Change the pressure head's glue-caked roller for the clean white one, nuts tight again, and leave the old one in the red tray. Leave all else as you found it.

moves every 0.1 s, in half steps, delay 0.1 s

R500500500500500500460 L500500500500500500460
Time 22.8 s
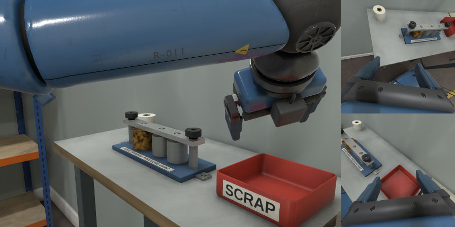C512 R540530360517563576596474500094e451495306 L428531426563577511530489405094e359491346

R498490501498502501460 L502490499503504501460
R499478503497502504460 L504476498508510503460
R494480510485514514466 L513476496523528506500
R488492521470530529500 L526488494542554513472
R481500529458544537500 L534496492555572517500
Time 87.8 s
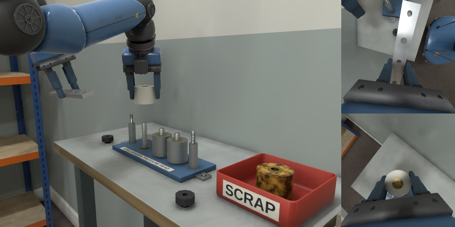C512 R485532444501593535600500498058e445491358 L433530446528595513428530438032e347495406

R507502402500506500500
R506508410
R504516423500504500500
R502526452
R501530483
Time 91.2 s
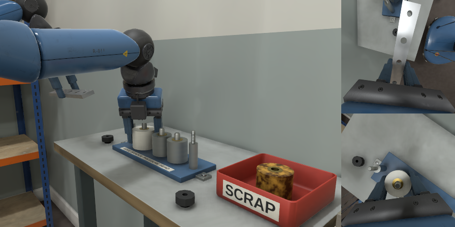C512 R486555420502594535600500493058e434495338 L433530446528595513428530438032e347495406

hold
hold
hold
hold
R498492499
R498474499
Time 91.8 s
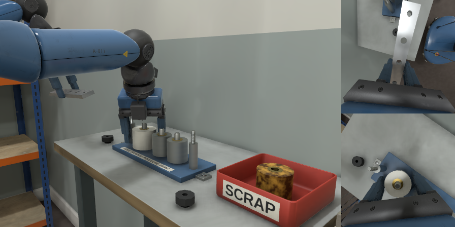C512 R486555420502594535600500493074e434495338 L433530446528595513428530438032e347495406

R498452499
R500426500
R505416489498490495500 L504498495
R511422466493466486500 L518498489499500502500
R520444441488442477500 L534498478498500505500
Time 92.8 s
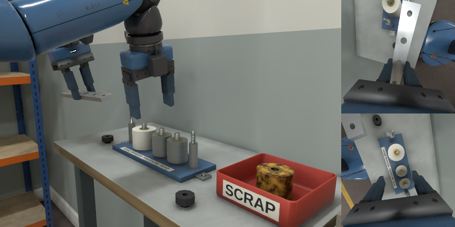C512 R494533399506597525575479563074e431495334 L448530437521597510426523437032e361494411

R529502412479410478500 L571498455494500508500
R529504412479412479500 L571498455494500508500
R531504413478412481500 L571496455496500509500
R530502415477410483500 L571496455496500509500
R530502415475410487500 L571498455494500508500
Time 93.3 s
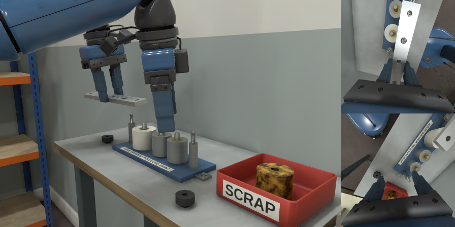C512 R502533375510599514496487599074e427495332 L468530424512599506425513436032e384489412

R527504420476410489500 L573498456494502508500
R523510440478404490500 L576498453496502509500
R516514461480398491500 L577500451496500509500
R507518479483396494500 L565512459497500507500
R501520494485396495500 L545526472496500505500
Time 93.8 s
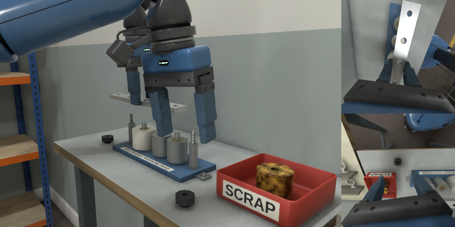C512 R509535357513599504419508558074e426495333 L489531411502600501423503436032e408476409

R500520500485394495500 L522532486
R497518501485394495500 L506530496
R497516501485396495500 L497518501
R497518501486396496500 L497504501
R500518500486398496500
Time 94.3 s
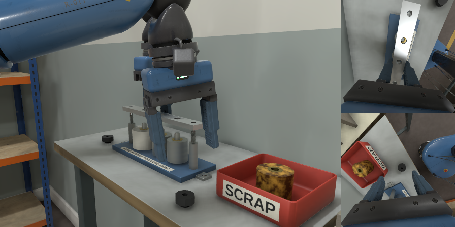C512 R509541356513599503413513453074e425495333 L495538407500600500423500436032e416470408

R501518498486406496500
R500514500490428498500
R500508500495452498500
R500504500498476499500
hold
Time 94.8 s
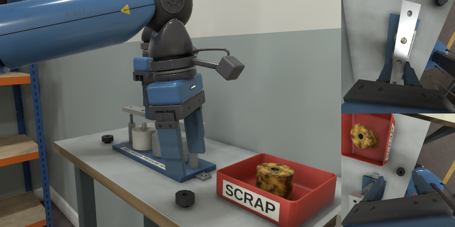C512 R509545356513599504461509408074e424495333 L496538407500600500423500436032e416470408

hold
hold
L500498500
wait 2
L500500500
L500504500
L500508500
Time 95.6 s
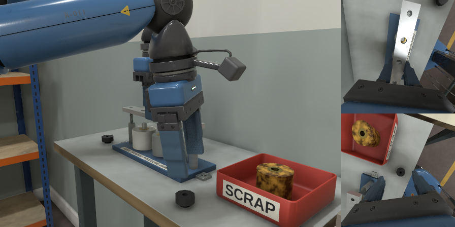C512 R509545356513599504463508407074e424495333 L496539407500600500423500436032e416469408

L500510500
L500510500
L500508500
L500508500
L500510500
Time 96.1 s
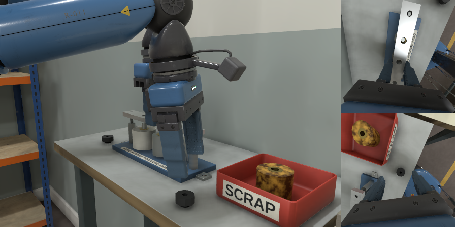C512 R509545356513599504463508407074e424495333 L496542407500600500423500436032e417469408

L500510500
L500508500
L500508500
L500508500
L498510499
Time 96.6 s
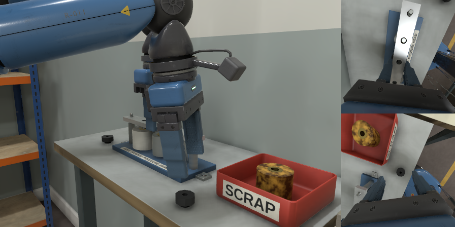C512 R509545356513599504463508407074e424495333 L496545407500600500423500436032e417468408

L498508499
hold
hold
R500500500500500500478 L500502500500500500520
hold
hold
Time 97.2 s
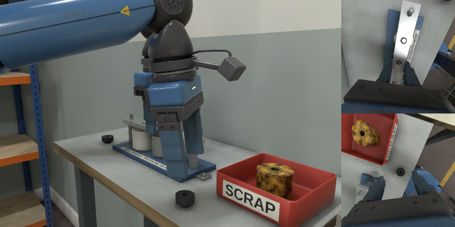C512 R509545356513599504463508407074e424495333 L496546407500600500423500436036e418467408

R500498500
hold
hold
R498500499498494499500 L498490499
R498500499498484499500 L498472499
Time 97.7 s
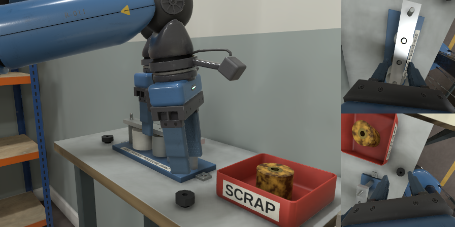C512 R509545356513599504464508407052e424495333 L496546407500600500423500436052e418467408

R500500500496474498500 L493454506500494500500
R500500500495462498500 L480442520502484496500
R499498502495460498500 L458450538502472495500
R497498501496468498500 L437476557502458490500
R497498501496478500500 L425496569499446487500
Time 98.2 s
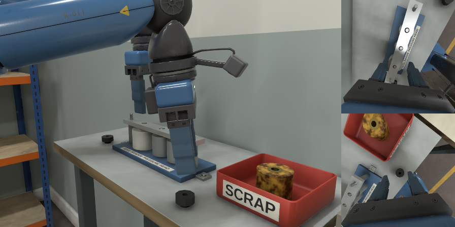C512 R509545356514599504495505400052e424495333 L487534415505600501438504421052e404479411

L419504573499442487500
R500500500 L420504574498444486500
L421504572498444486500
L429512564497450488500
L440532554496458489500
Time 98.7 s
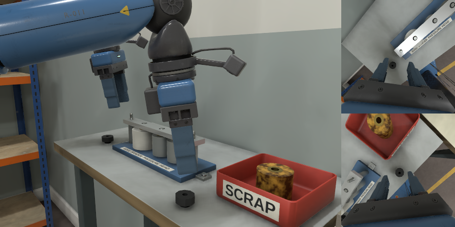C512 R509545356513599503499503400052e424495333 L468535433517599504483507402052e383490414

L459546536497472492500
L482546516499486497500
L496534505
L500516500
hold
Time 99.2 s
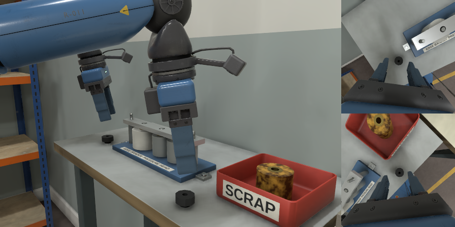C512 R509545356513599503499503400052e424495333 L460545439520598506501505400052e372493414

hold
L500498500
hold
hold
hold
R498518499499500506500 L498518499498500510500
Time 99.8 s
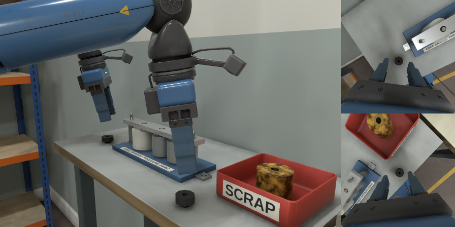C512 R509545356513599503499503400052e424495333 L461545439520598506501506400052e372493414

R496538498497498512500 L496538498494500519500
R498554499495498515500 L495556498493498525500
R498564499496498518500 L494566499493496525500
R498554499497498512500 L496554498494498517500
R498536499498500504500 L498536499
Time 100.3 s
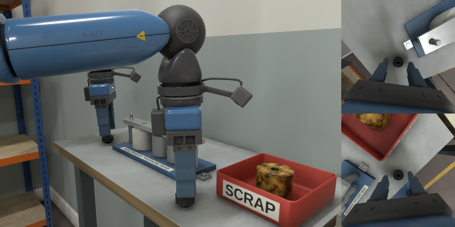C512 R508557356502600501500501400052e430495334 L459557439503600501502501400052e381490417

R498516499 L498516499
hold
hold
L500500500
hold
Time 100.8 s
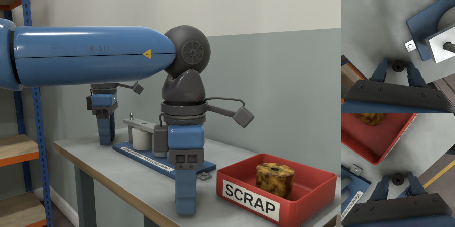C512 R508561355500600500500500400052e431495335 L459562439500600500502500400052e383489417

hold
hold
L500500500
hold
hold
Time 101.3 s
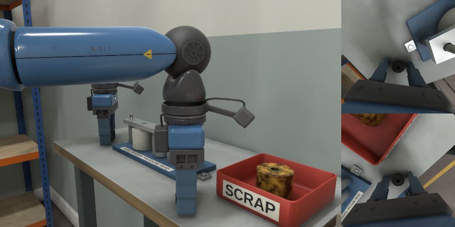C512 R508561355500600500500500400052e431495335 L459562439500600500502500400052e383489417

hold
R500500500500500500460 L502500501500500500460
R500500500500500500460 L500500500500500500460
R500500500500500500460 L500498500500500500460
R500500500500500500460
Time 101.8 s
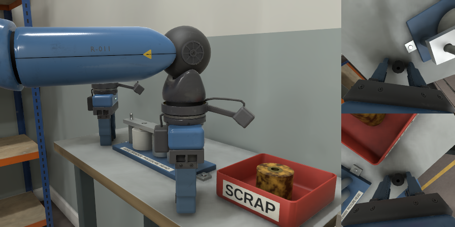C512 R508562355500600500500500400037e431495335 L459562439500600500502500400052e384489417

R500500500500500500469 L500500500500500500460
L500500500500500500469
hold
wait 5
R500480500 L498482499
R500460500 L498460499
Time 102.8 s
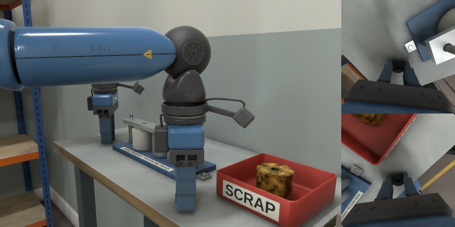C512 R508561355500600500500500400030e431495335 L459561439500600500502500400030e384489417

R500436500 L500436500
R499418502 L501418498
R499408506500498500500 L505410498
R502414516499494502500 L514414493
R509440544499486502500 L538438480499504502500
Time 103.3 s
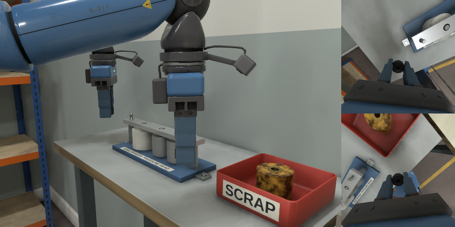C512 R508541356501600500501500400030e431495335 L460541439501600500502500400030e383489417

R514468570501478503500 L561466466499508502500
R517488583502474501500 L573486461500508500500
R518496585500472500500 L570498462500506500500
R515498584500472500500 L545512474500504500500
R513500578503474499500 L519522487
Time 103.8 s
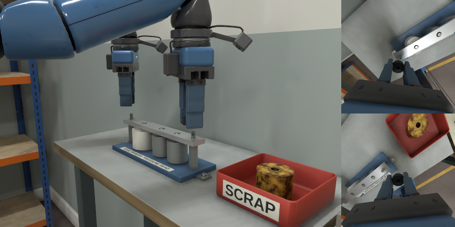C512 R512534376500600499524499403030e442494340 L477535430499600500496500400030e397483416

R507512552503484499500 L504516495
R503522523500492500500 L498504499
R499516506
hold
R501500498
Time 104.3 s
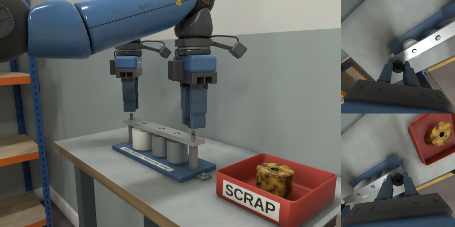C512 R513538386500600499534500406030e447493344 L478538429500600500496500400030e399482416

hold
hold
hold
hold
hold
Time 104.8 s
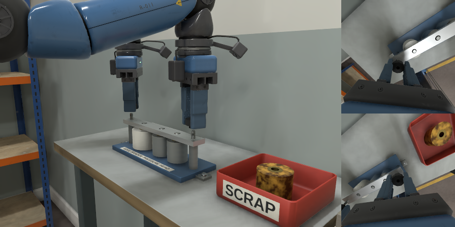C512 R514538386500600500534500406030e447493344 L478538429500600500496500400030e399482416

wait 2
R500502500 L497502501
R498506499 L499506502
R498510499 L500508500
R500510500 L500508500
R500510500 L500510500
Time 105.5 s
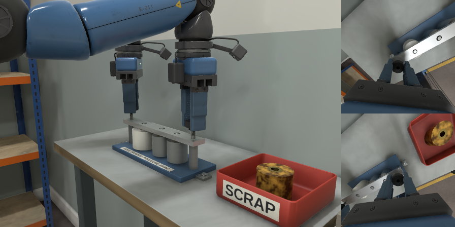C512 R513539386500600500534500406030e447493344 L478539429500600500496500400030e399482416

R498510499 L500512500
R498510499 L500510500
R500510500 L498510499
R500508500 L498508499
hold
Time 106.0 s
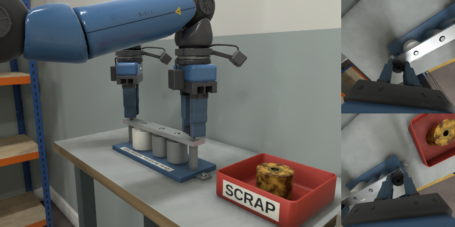C512 R514542386500600500534500406030e446493344 L478542429500600500495500400030e399482416

hold
R500504500500520500500 L498502499500520500500
R500504500500544500500 L498502499500544500500
R500504500500570500500 L498504499500570500500
R500504500500592500500 L496504498500592500500
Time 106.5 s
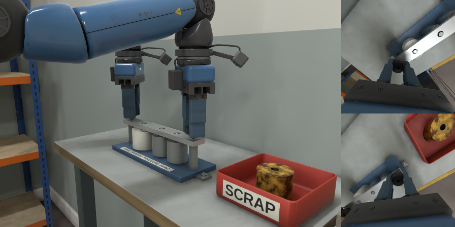C512 R514542386500600500519500402030e446493344 L478542429500600500480500402030e399482416

R500504500500602500500 L496504498500602500500
R500504500500604500500 L496504498500604500500
R500504500500604500500 L496504498500604500500
R500504500500604500500 L496504498500604500500
R500504500500604500500 L496504500500604500500
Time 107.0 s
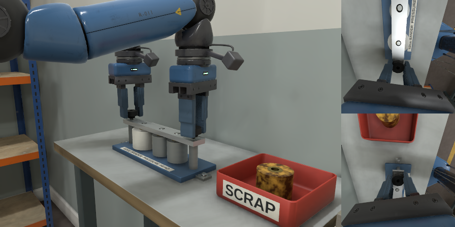C512 R513542386500600500433500426030e446493344 L478542428500600500410500457030e399482416

R500504500500604500500 L496504500500604500500
R500504500500604500500 L496504500500604500500
R500504500501604498500 L496504500500604500500
R500504500501604498500 L496504500500604500500
R500504500500604500500 L496504500500606500500
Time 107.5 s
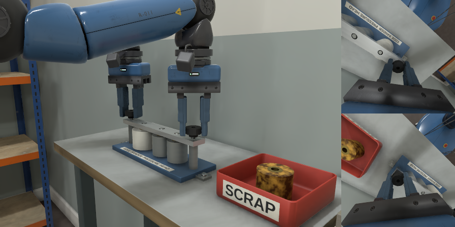C512 R513542386500600500403500524030e446493344 L477542429500600500419500559030e398483416

R500504500500604500500 L497504501500606500500
R500504500500604500500 L497504503499604502500
R500504500500604500500 L497504503499604502500
R500504500500606500500 L497504503500604500500
R501504498500606500500 L497504501500604500500
